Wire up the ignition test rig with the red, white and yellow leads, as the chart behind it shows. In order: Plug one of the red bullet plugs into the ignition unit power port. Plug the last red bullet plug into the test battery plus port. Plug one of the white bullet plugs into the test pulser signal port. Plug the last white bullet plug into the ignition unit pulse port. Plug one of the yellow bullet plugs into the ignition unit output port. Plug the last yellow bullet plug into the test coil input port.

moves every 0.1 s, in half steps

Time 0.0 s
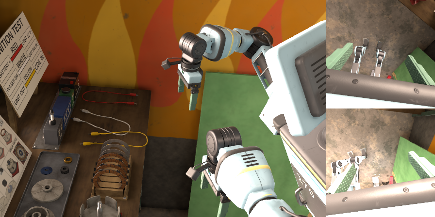C534 R539707571500600500471500596110e602667613 L554720460501600500470500595110e586674390

hold
B500499501
B501496505
B502491509
B502486514
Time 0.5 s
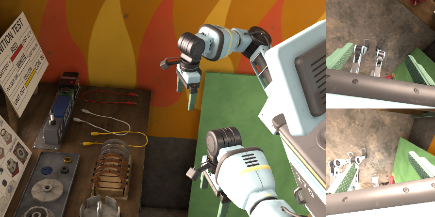C534 R537707570499600500470500595110e599667613 L554720460501600501469500595110e586674390

B503482518
B504479523
B504476526
B505472529
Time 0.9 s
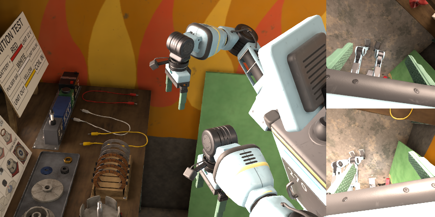C534 R527707570500600500463500593110e586667617 L551720461501600501462500593110e588674394

B506469532
B506467535
B506465537
B507464538
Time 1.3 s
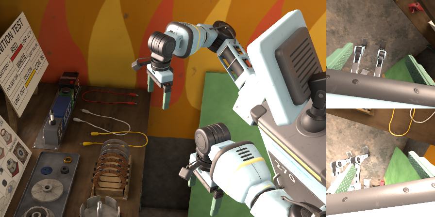C534 R511707569500600500454500589110e565667622 L547720463501600501453500588110e591674400

B507464539
B507463539
B507463539
B507464538
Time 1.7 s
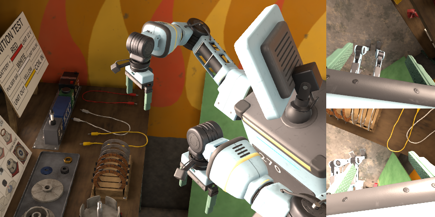C534 R494707565500600500443500582110e541667624 L542720464501600501443500582110e593674406

B507466536
B506468534
B506470533
B505472530
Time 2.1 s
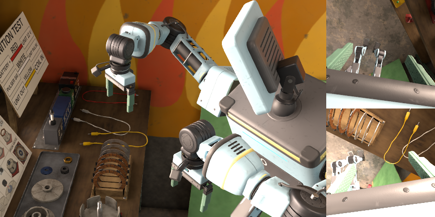C534 R480707560500600500436500577110e519667623 L537720464501600501435500576110e594674412

B504475526
B504479522
B503482519
B502486514
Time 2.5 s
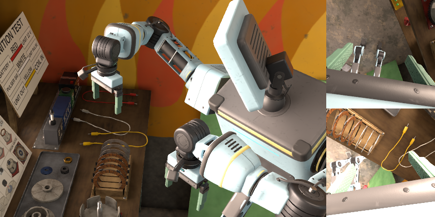C534 R469707556500600500430500572110e505667621 L534720464501600501430500571110e595674417

B501491510
B501496505
hold
hold
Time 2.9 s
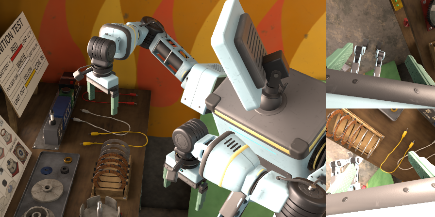C534 R466707554500600500428500570110e501667621 L533720464501600501428500569110e595674418

hold
hold
R502506520500490500460e513504515
R506514542499480502460e535500533
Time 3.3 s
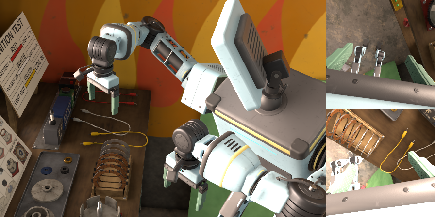C534 R466707554500600500428500569110e502667622 L533720464501600501428500569110e595674418

R512520559497472503460e561482544
R515524571496466501460e575476546
R516526581496456501460
R514530588494446502466
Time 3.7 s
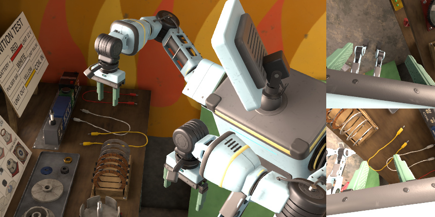C534 R469713570498600497411500546046e518665632 L533720464500600501428500569110e595674418

R516532593494438502500
R518532595494434502500
R518532595494434500500
R518532595494434500500
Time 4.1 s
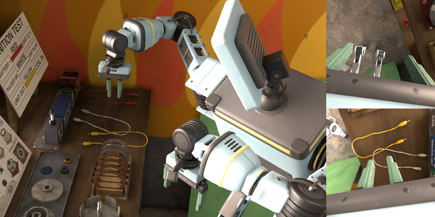C534 R473720591500600490400500500026e535669641 L533720464500600501428500569110e595674418

R518532595494434500500
R519532597493434498500
R519532597494434495500
R519532597495434497500e524532511
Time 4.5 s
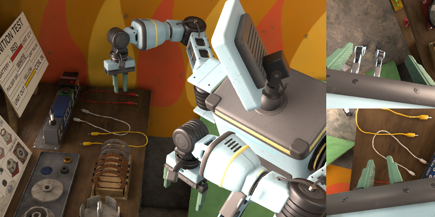C534 R477726609506599486409500458026e545675646 L533720464500600501428500569110e595674418

R519532597495434497500
R519532597496434495500
R519534597496434493500
R518540595498434492500
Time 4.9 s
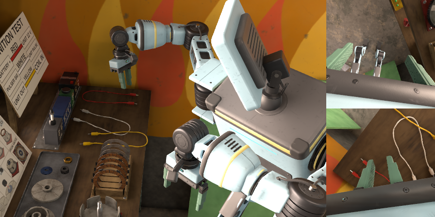C534 R481734631516598488440500420026e549680647 L533720464500600501428500569110e595674418

R517554585498438494500
R513570569499446496500
R509570550499456496500
R505558530501468498500e494522502
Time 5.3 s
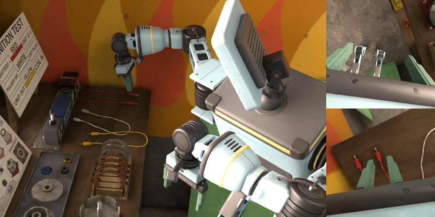C534 R485748649525597495482499402026e547684648 L533720464500600501428500569110e595674418

R503538516502480499500e496518501
hold
hold
hold
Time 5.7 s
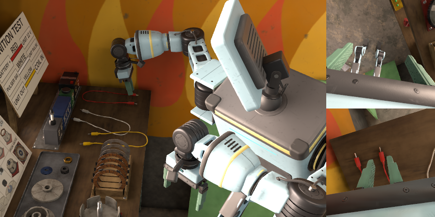C534 R486753651526597498491500400026e547687648 L533720464501600501428500569110e595674418

hold
R498518501
R498538501
R498548501
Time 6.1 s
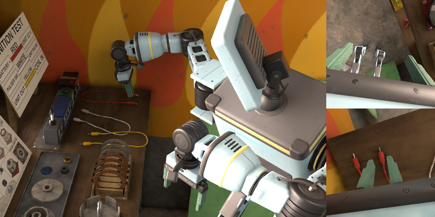C534 R485757651526597498491500400026e546688648 L533720464501600501428500569110e595674418

R498550501
R498544501
R500532500e496522501
R500520500
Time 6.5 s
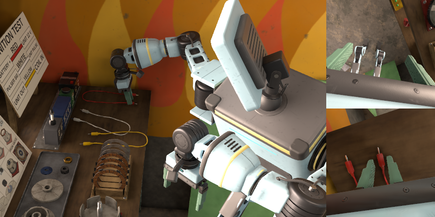C534 R485767651526597498491500400026e544692648 L533720464501600501428500569110e595674418

R500510500
R500504500
hold
R500500500500500500474
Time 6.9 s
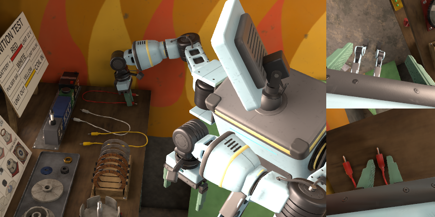C534 R485768651526597498491500400026e544693648 L533720464501600501428500569110e595674418

hold
hold
hold
hold
hold
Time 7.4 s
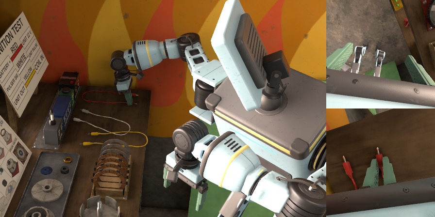C534 R485768651526597498491500400011e544693648 L533720464501600501428500569110e595674418

R500488500500508500500
R499474498500516500500
R499462496500526500500
R493456492500538500500
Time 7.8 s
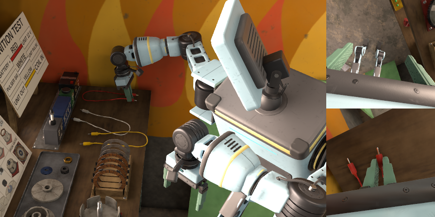C534 R485762650525597494476500403011e545691648 L533720464501600501428500569110e595674418

R487458483499554498500
R478462477499564498500e498496499
R472472471500568500500e494504500
R467480466500568500500
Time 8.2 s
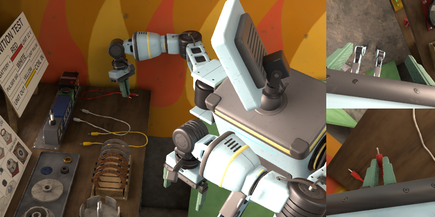C534 R480754645520597483433500425011e545690648 L533720464501600501428500569110e595674418

R464490465500568500500
R462496464500570500500
R462498464500570500500
R460500464500570500500
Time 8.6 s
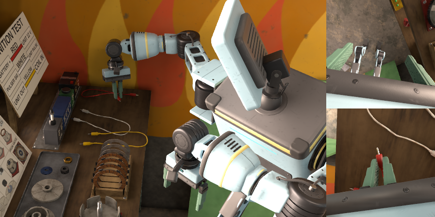C534 R472753638510596476407500463011e543690647 L533720464501600501428500569110e595674418

R460500464500568500500
R460500466500568500500e498500499
R460500466500570500500e498502499
R460500466500570500500
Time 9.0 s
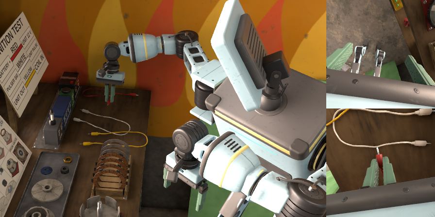C534 R462753629495596474402501521011e541690647 L533720464501600501428500569110e595674418

R461500468501568502500
R461500468501570502500
R463500467498570501500
R462502470498568501500
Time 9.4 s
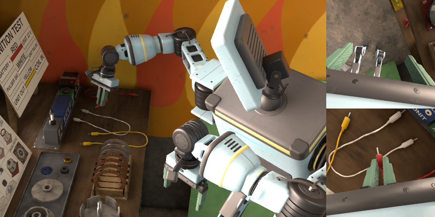C534 R454753623482596480426500567011e538686646 L533720464501600501428500569110e595674418

R460502472500570500500e472488492
R460504472500570500500e470488490
R459508475500570500500e462488486
R458512479500568500500e457492484
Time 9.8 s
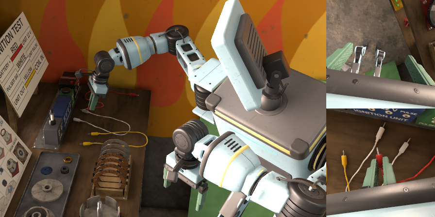C534 R445755617475596491469500595011e531684644 L533720464501600501428500569110e595674418

R458514486501558502500e455498482
R460518491501548502500e457506484
R467518495500532500500e464508486
R479514498500520500500
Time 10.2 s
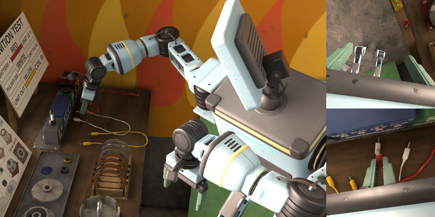C534 R437758615473596500500500600011e522684640 L533720464501600501428500569110e595674418

R489508499500510500500
hold
hold
hold
R484498509501502502500
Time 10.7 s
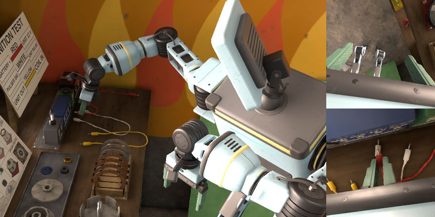C534 R436759615473596501503500600011e520685639 L533720464501600501428500569110e595674418

R467498516
R470498511
R482498503
R488498502
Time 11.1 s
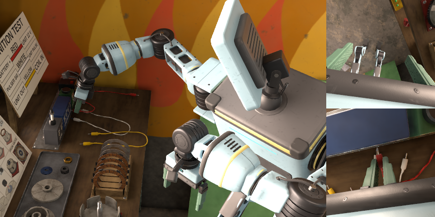C534 R430759617472596501504500600011e516686638 L533720464501600501428500569110e595674418

R490500501
R487500500
R485500500
R484500501
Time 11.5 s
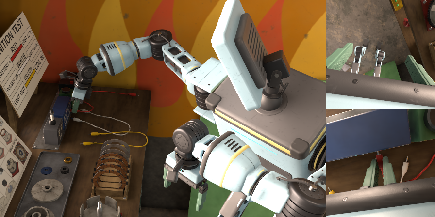C534 R428759617473596501504500600011e514687637 L533720464501600501428500569110e595674418

R482500501
hold
hold
hold
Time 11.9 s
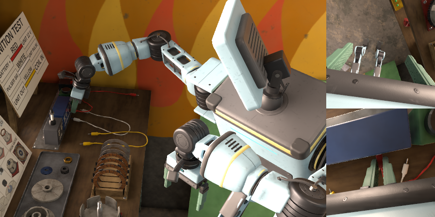C534 R427759617474597501503500600011e513687636 L534720464500600501428500569110e595674418

R480502502
R471502502
R473502502
R480502502
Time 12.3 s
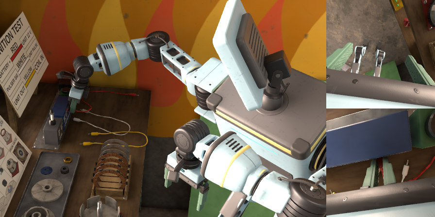C534 R426759617475597501504500600011e511688635 L534720464500600501428500569110e595674418

R490502503
R499502502
R501502502
hold
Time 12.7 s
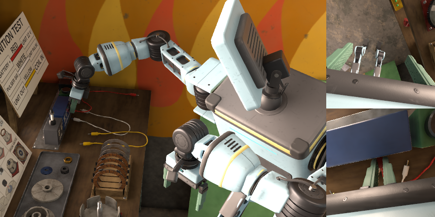C534 R426759617473596501504500600011e513687636 L533720464501600501428500569110e595674418

hold
R498500501500500500515
hold
hold
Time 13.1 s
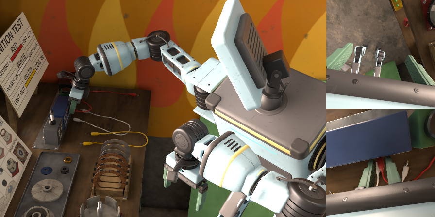C534 R426759618473596501504500600026e513687636 L533720464501600501428500569110e595674418

hold
R504494501500504500500
R507484504500508500500
R516474510500516500500
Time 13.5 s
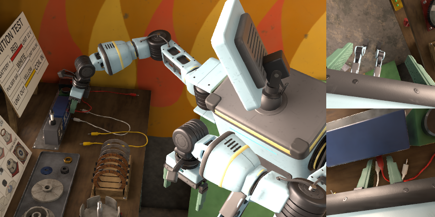C534 R427757618473596502507500600026e514686636 L533720464501600501428500569110e595674418

R526466517501530502500
R535468527500544500500e532486515
R540478536500558500500e529488514
R544488541500566500500e526484511
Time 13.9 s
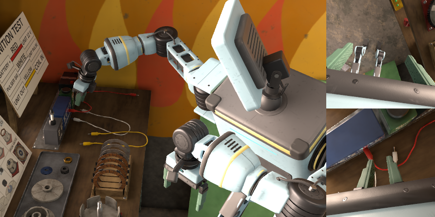C534 R433751622474596509532500595026e520683639 L533720464501600501428500569110e595674418

R544496543500568500500e521484508
R544500541499570498500e519488507
R544500543499572498500e516490505
R544500543500570500500
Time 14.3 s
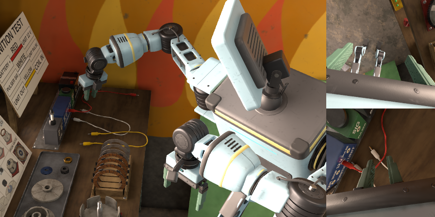C534 R442750631482596520575500566026e525680641 L533720464500600501428500569110e595674418

R544500543500570500500
R546500540500572500500
R546500540500572500500
R546500540500570500500e516498505
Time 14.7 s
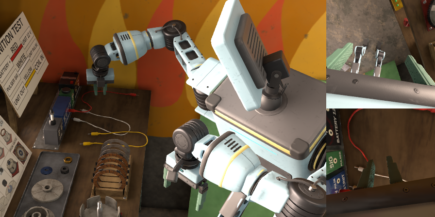C534 R454750642497596527599500511026e528677642 L533720464501600501428500569110e595674418

R546500540500570500500
R546500540500570500500
R547500538500570500500
R545500537500570500500
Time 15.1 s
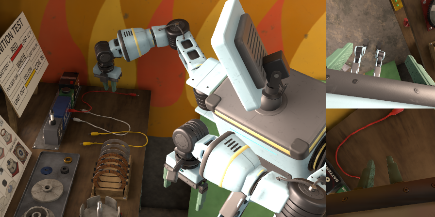C534 R464750650511596524591500458026e532676643 L533720464501600501428500569110e595674418

R545500537500570500500e516502505
R545502537500570500500
R545500537500570500500
R542502535500570500500
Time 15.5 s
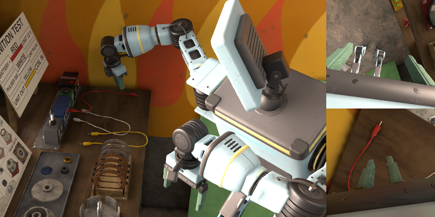C534 R474750658522596515557500418026e535676644 L533720464501600501428500569110e595674418

R542506535500570500500
R542510533500566500500
R539516532500558500500e521512508
R533520527500546500500
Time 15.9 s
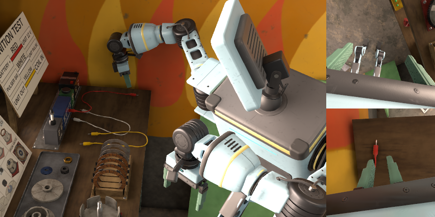C534 R483753666526597502510500401026e539677645 L533720464500600501428500569110e595674418

R525518520500532500500
R512512511502518499500
R504506505502508499500
R500502500
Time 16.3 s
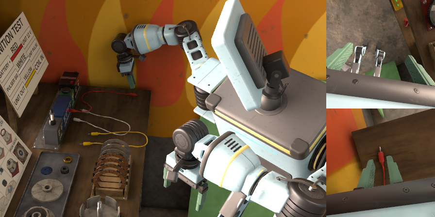C534 R486756669526596498493500400026e541679646 L533720464501600501428500569110e595674418

hold
hold
R500514500501504502504
R499532498500508500500e488496495
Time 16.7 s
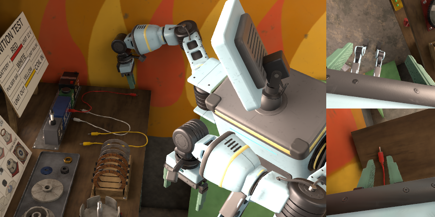C534 R486757669526597498492500400030e541679646 L533720464501600501428500569110e595674418

R499542496498510501500e472484490
R499542498500510500500e469484488
R501536498500506500500e479496494
R502526499
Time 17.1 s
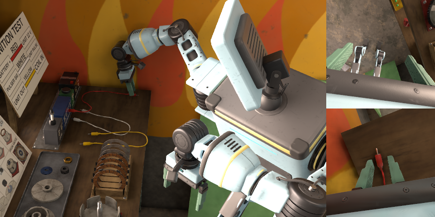C534 R486766668526597496486500401030e535677644 L533720464501600501428500569110e595674418

R500516500
R498510501
hold
hold
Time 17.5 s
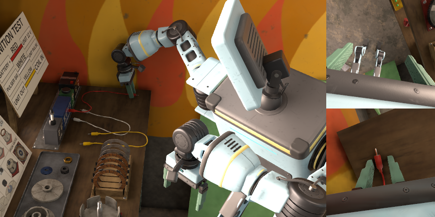C534 R486768668526597496486500401030e534678644 L533720464501600501428500569110e595674418

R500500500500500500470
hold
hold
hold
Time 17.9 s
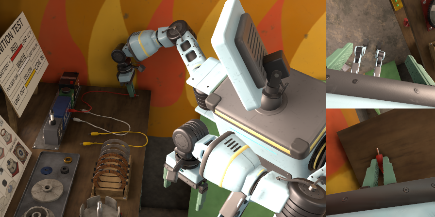C534 R486768668526597496485500401011e534678644 L533720464501600501428500569110e595674418

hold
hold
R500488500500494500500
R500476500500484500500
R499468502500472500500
